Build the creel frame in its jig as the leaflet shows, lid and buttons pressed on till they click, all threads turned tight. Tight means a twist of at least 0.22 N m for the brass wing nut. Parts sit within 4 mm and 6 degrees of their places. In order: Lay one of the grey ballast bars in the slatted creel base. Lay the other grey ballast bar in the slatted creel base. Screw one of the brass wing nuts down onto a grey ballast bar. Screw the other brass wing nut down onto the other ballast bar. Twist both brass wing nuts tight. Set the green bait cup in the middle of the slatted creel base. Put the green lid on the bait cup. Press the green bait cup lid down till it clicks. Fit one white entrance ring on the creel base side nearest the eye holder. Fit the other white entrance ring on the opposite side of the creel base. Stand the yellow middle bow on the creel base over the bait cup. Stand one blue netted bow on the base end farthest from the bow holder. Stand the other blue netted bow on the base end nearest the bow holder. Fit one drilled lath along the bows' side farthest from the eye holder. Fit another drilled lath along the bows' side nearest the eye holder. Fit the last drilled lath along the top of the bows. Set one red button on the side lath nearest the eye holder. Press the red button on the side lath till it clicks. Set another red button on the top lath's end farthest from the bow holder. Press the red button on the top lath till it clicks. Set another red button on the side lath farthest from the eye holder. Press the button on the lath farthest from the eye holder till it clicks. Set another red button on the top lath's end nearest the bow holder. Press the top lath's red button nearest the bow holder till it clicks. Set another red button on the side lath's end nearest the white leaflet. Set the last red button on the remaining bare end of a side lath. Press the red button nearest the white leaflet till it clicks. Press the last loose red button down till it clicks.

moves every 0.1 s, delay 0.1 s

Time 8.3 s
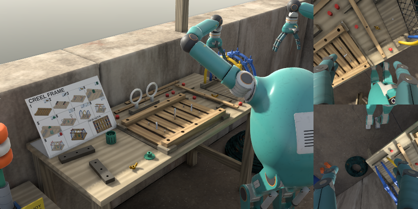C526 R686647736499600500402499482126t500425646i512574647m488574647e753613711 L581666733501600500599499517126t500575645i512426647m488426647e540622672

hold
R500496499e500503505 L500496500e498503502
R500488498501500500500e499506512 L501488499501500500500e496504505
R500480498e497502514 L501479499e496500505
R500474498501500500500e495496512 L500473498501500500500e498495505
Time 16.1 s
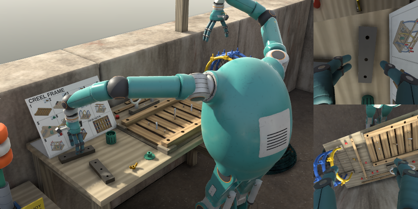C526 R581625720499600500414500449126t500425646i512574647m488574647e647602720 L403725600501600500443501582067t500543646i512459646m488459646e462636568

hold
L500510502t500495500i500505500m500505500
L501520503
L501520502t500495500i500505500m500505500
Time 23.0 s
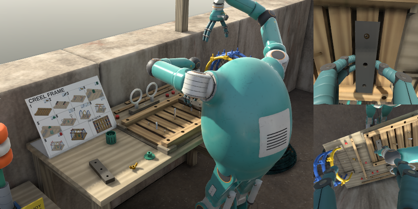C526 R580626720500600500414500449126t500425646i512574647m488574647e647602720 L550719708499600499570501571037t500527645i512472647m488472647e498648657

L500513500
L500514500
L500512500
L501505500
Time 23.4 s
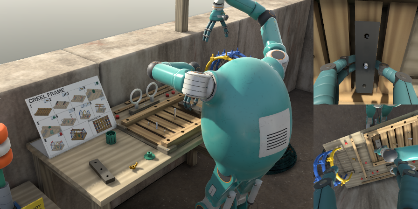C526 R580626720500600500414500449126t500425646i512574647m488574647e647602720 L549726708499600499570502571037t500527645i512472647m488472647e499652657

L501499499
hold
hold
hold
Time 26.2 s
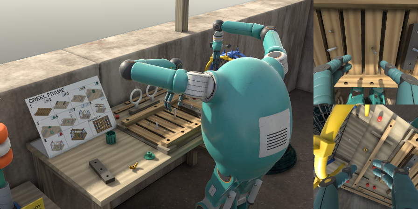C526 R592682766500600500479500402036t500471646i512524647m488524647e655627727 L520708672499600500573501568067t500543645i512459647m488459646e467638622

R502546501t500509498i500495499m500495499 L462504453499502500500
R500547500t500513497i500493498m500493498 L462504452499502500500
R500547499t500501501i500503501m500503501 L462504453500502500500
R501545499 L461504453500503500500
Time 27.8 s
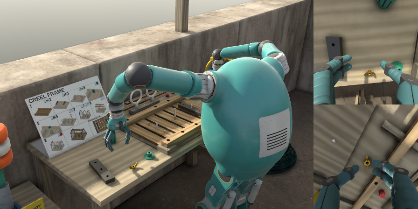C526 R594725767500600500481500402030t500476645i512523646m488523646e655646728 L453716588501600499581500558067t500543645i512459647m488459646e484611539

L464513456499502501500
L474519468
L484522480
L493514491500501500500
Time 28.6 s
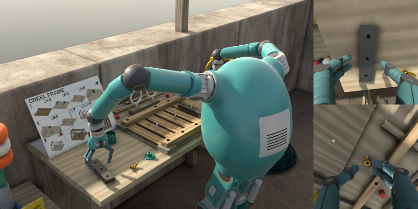C526 R594725767500600500481500402030t500476645i512523646m488523646e654646728 L436725567500600499583500556067t500543645i512459647m488459646e481614540

hold
L500500501
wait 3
R498507501 L502511501500499500500t500495500i500505500m500505500
R496514501500499500500 L504521501
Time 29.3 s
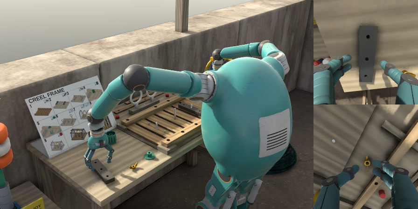C526 R594725767500600500481500402030t500476645i512523646m488523646e654646728 L436725568500600499583500556067t500543645i512459647m488459646e481614540

R497514501 L502521501t500495500i500505500m500505500
R499510501 L500514500t500495500i500505500m500505500
R501509500 L500507500t500495500i500505500m500505500
R501508500 Lt500495500i500505500m500505500
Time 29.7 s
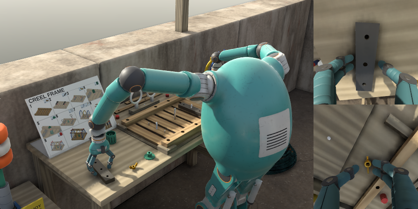C526 R592730767500600500482500402030t500476645i512523646m488523646e652650728 L437733568500600499582500557056t500537646i512464647m488464646e477617544

R500508500 Lt500495500i500505500m500505500
R500507500 Lt500495500i500505500m500505500
R500505500 Lt500495500i500505500m500505500
Lt500495500i500501500m500500501
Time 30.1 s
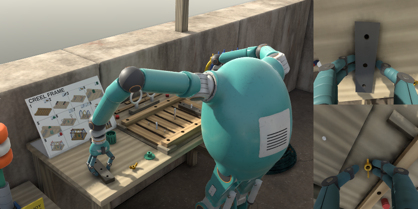C526 R593734767500600500482500402030t500476645i512523646m488523646e652652728 L437734568500600499582501557044t500531646i512470647m488470647e477617544

Rt500499500 Lt500499500m500501500
Lt500486496i500511497m500511497
Lt500473489i500523493m500523492
Lt500464483i500530489m500530489
L500499500
Rt500499501 Lt500465483i500530489m500530489
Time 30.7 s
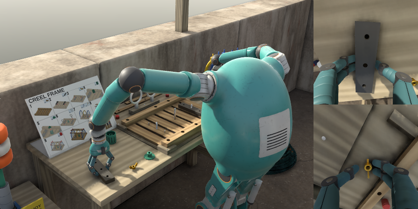C526 R593734767500600500482500402030t500476645i512523646m488523646e652652728 L437734568500600499582501557037t500527645i512472646m488472646e477617544

hold
Rm500501501
Rt500498501 L500498500
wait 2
L502484503
Rt500498500 L505471508
L514470523501499500500
Rt500498500 L524474536500498500500
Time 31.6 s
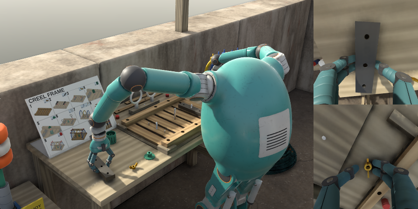C526 R592734767500600500482500402031t500475646i512523646m488523647e652652728 L438728569500600499582500557037t500527645i512472646m488472646e479615542

Rt500499500 L529481542500498500500
L529486543500497500500e499502501
L530489542500497500500e495506504
L529489543501497500500
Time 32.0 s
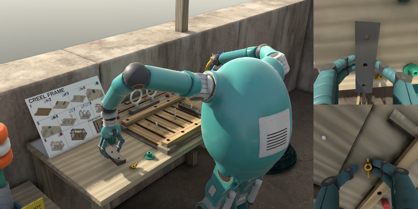C526 R592734767500600500482500402032t500474646i512523646m488523647e652652728 L450721586500600499580501559037t500527645i512472646m488472646e481613541

Rt500501500 L530489543501497500500
L530489543501497500500
L530490542500497500500
Rm500501500 L530490542500496499500
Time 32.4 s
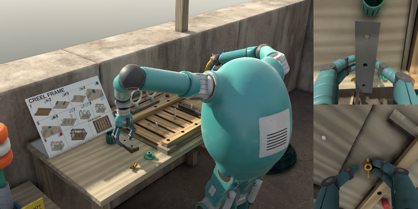C526 R592734767500600500482500402032t500475646i512523646m488523647e652652728 L462717605500600499578501563037t500527645i512472646m488472646e476616546

L530489543500496499500
Rt500501500 L530489543500497500500
L530489543501497500500
L530489542501497500500
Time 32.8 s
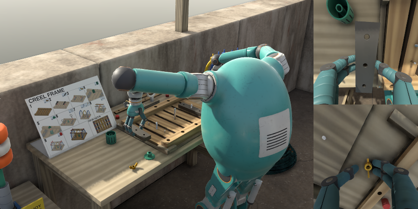C526 R592734767500600500482500402031t500475646i512523646m488524646e652652728 L475714623500600499575501567037t500527645i512472646m488472646e468622558

R501502499 L530489542500497500500e485511544
L530490542500497500500e488511549
L530493543500497500500e491512552
L529498540500498499500e495513551
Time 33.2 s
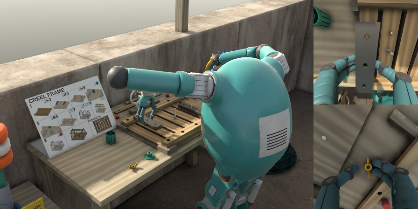C526 R592734767500600500482500402031t500475646i512523646m488524646e652652728 L488711642499600499571501570037t500527645i512472646m488472646e461628577

L522507531e498514540
L515513520501499500500e501513528
Rm500500501 L507510509e501507514
L502502502e501502504
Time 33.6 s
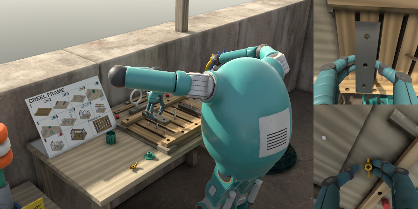C526 R593734767500600500482500402031t500476646i512523646m488524646e652652728 L498714655500600499570501572037t500527645i512472646m488472646e460635595

Le500499499
hold
hold
hold
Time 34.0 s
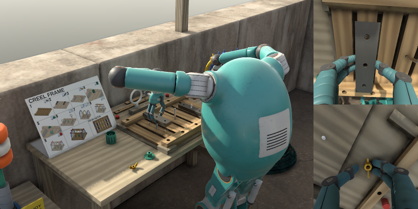C526 R592734767500600500482500402031t500476646i512523646m488523647e652652728 L499715656500600499570500572037t500527645i512472646m488472646e460636596

hold
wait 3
L500504500499500500500
Rt500499500 L500510500498500499500
L501511500
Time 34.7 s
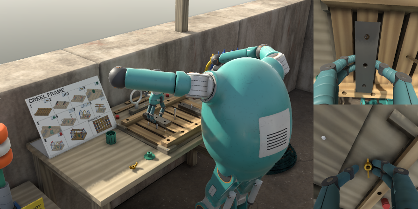C526 R592734767500600500482500402031t500476646i512523646m488523647e652652728 L499717656500600498570501572037t500527645i512472646m488472646e460636597

Rm500502500 L500510501
L500512500
L501514500
L501514500
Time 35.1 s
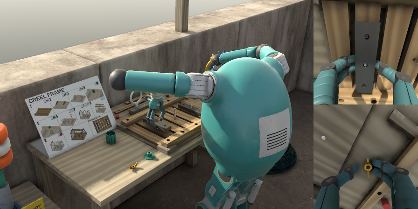C526 R592734767500600500482500402031t500475645i512523646m488523646e652652728 L498724656501600498570501572037t500527645i512472646m488472646e460640598

L500512500
L500506500
hold
hold
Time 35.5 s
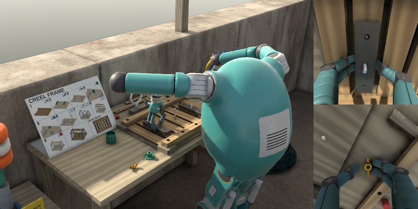C526 R592734767500600500482500402031t500475645i512523646m488524646e652652728 L499729656501600498570501572037t500527645i512472646m488472646e460643599

hold
Rt500504500i500495500m500496500
hold
Rt500505500
Rt500505500i500495500m500496500
Rt500505500i500495500m500496500
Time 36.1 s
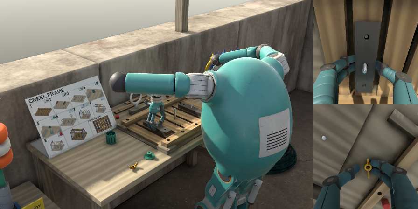C526 R593734767500600500482500402025t500478645i512519646m488521646e652652728 L499729656501600498570501572037t500527645i512472646m488472646e460643599

Rt500505500i500495500m500496500
Rt500505500i500495500m500496500
Rt500505500i500495500m500496500
Rt500505500i500495500m500496500
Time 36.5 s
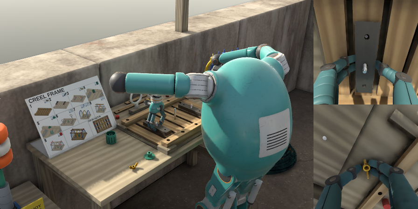C526 R593734767500600501481501402016t500482646i512514647m488516646e652652728 L499729656501600498570501572037t500527645i512472646m488472646e460643599

Rt500506500i500495500m500496500
Rt500501499i500500499m500496500
Rt500502499i500498499m500499500
Rt500508496i500494497m500496498
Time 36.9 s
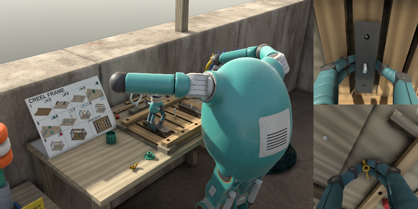C526 R593734768500600501481501402011t500484646i512511647m488513647e652652728 L499729656501600498570501572037t500527645i512472646m488472646e460643599

Rt500515494i500489496m500492496
Rt500518492i500487495m500489495
Rt500517493
hold
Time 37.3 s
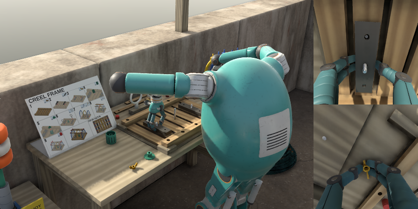C526 R593734767500600500481500402008t500486645i512509646m488512646e652652728 L499729656501600498570501572037t500527645i512472646m488472646e460643599

Rm500489495
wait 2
R500485499 L500502500t500481494i500515496m500516496
R500467499 Lt500499500i500501500m500501500
R497450498e507471500 Lt500502500i500499500m500499500
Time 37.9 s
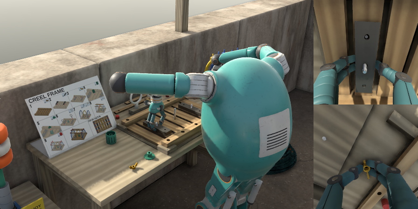C526 R593732767500600500482500402007t500487645i512509646m488512646e652651728 L499729656501600498570501572038t500527645i512472646m488472646e460643599

R494444492 L500501499t500502500i500498500m500498500
R485448481 L500499499t500503500i500497500m500497500
R475460467 L500495500t500508500i500492500m500492500
R467477457 L500486500t500509500i500494500m500494500
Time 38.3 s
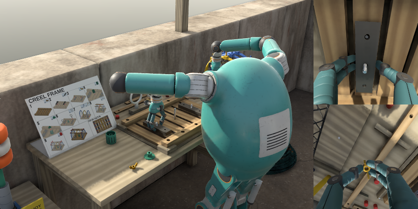C526 R590710763500600500482500402007t500487645i512509646m488512646e655639728 L499729656501600498570501572044t500530645i512470646m488470646e460643599

R463491452e480494502 L500477499t500506500
R462500450500500500500e475497502 L499470495500498500500i500498500m500498500
R462502450e471500501 L496465489500495500500
R462503449e467503500 L489477470500487500500
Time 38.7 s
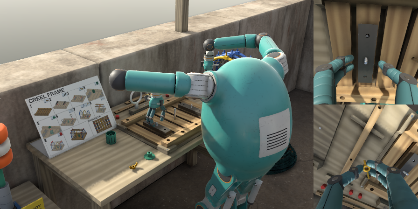C526 R574703743500600501482501402007t500487645i512509646m488512646e647636729 L498719655501600498569501573057t500538645i512464646m488464646e460638596

R462503449e463504499 L483492452499478500500
R462507449t500514494m500487495e460506497 L481501443499471500500
R465510453e460507495 L481503443500468501500
R474517465 L481504444500466501500
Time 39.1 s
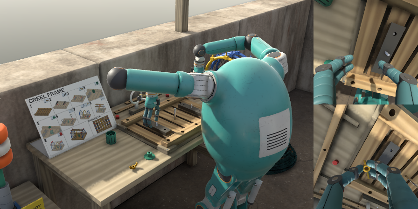C526 R557706720500600500482500402007t500487645i512509646m488512646e631637729 L492714637501600498544501590058t500538645i512463646m488463646e461629575

R484522479 L483504446500466500500
R492515490 L483503447500466500500
L482503447499466501500
L481504445499465501500e536476461
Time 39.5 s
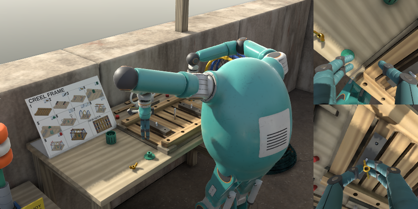C526 R549713709500600500482500402007t500486645i512509646m488512646e620642727 L484715613501600499493501600058t500538645i512463646m488463646e473618550

L481505444500467500500e537479466
L480508444500470500500e534481474
L482512447499474500500
L487519461499482500500
